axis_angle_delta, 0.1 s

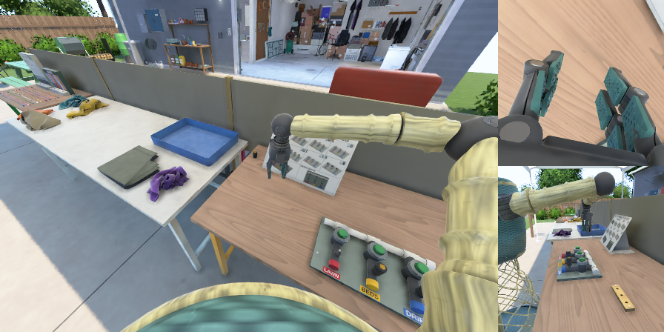R 684 -129 147, -1 0 -100, -3 -100 0, 51. Base. Head 0 41. Camera 134 -1 662, 76 -1 -65, -1 -100 0

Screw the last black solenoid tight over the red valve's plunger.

position: 5.1 1.4 0.1; rotation: 0.00 -0.03 1.00 17.5
base: 0.0 0.0 0.0
